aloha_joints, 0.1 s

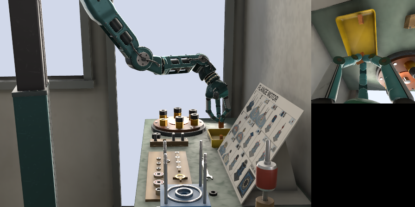R joints -9 29 61 -39 -68 -108, 599 10 91, 10 -1 -99, -59 81 -7, 5, tips 0 -13 152, 6 4 150, -11 6 152. Torso joints 777. Camera -9 -1375 505, 23 95 -23, 97 -24 -2
[-0.150, 0.511, 1.057, -0.684, -1.187, -1.884, 0.03, 0.000, -0.013, 0.152, 0.006, 0.004, 0.150, -0.011, 0.006, 0.152, 0.777]

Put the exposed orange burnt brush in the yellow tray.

[-0.151, 0.511, 1.053, -0.686, -1.184, -1.880, 0.00, -0.001, -0.007, 0.149, 0.007, 0.003, 0.150, -0.006, -0.001, 0.148, 0.777]
